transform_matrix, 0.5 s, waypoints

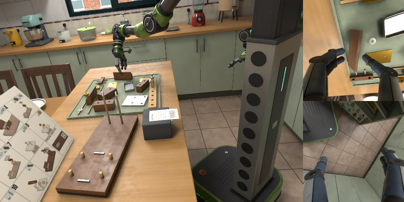R 151 -224 856, 42 -2 -91, 91 -4 42, 126, tips 0 -75 146, 12 74 147, -12 74 147. L 658 318 942, 1 0 -100, -59 81 0, 42, tips 0 30 145, 12 -29 147, -12 -29 147. Base. Camera -510 947 1386, 72 -51 -47, -62 -77 -11
right matrix: 0.049 0.907 0.419 0.151 0.999 -0.045 -0.021 -0.224 0.000 0.419 -0.908 0.856; gripper: 0.126; thumb: 0.000 -0.075 0.146; index: 0.012 0.074 0.147; middle: -0.012 0.074 0.147
left matrix: -0.807 -0.590 0.006 0.658 -0.590 0.807 0.003 0.318 -0.006 -0.001 -1.000 0.942; gripper: 0.042; thumb: 0.000 0.030 0.145; index: 0.012 -0.029 0.147; middle: -0.012 -0.029 0.147
base: 0.000 0.000 0.000

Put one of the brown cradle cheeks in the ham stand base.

right matrix: 0.049 0.907 0.419 0.152 0.999 -0.044 -0.021 -0.224 -0.001 0.419 -0.908 0.856
left matrix: -0.803 -0.596 0.006 0.657 -0.596 0.803 0.005 0.318 -0.008 0.001 -1.000 0.901; index: 0.012 -0.030 0.147
